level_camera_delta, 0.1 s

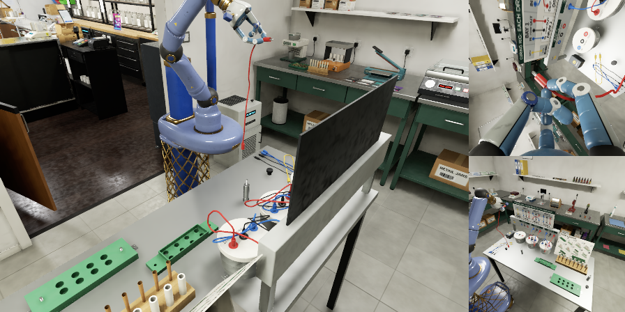R 99 164 1057, 74 62 -26, -30 65 69, 16, tips 0 28 100, 9 4 143, -9 4 144. Base. Camera 794, 1 51 86, 100 -2 0

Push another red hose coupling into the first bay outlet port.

R504529505499500501485t500500500i486499492m514497492
